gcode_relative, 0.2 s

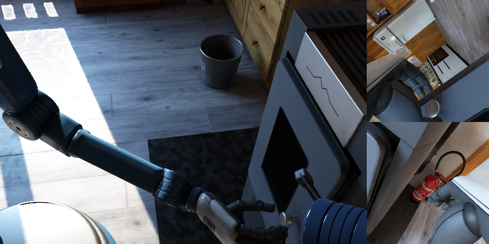R 780 -293 791, 0 0 -100, 100 0 0, 136, tips 21 -15 175, 30 148 177, 6 149 178, -18 150 173, -40 147 146. L 733 -98 611, 100 1 -2, -1 100 3, 56, tips 22 -28 176, 30 -105 178, 5 -106 178, -18 -102 173, -39 -106 155. Camera 432 -455 1431, 12 66 -74, 99 -16 2

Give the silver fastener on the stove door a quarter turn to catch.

T2 G91 G1 X-27.4 Y2.1 Z2.8 A0.0 B0.0 C0.0 S72.7
T2 M100 (thumb) 0.1 7.0 0.0
T2 M100 (index) -0.5 -6.5 0.0
T2 M100 (middle) 0.0 -6.7 0.5
T2 M100 (ring) 0.0 -8.0 0.0
T2 M100 (little) 0.5 -5.9 0.1
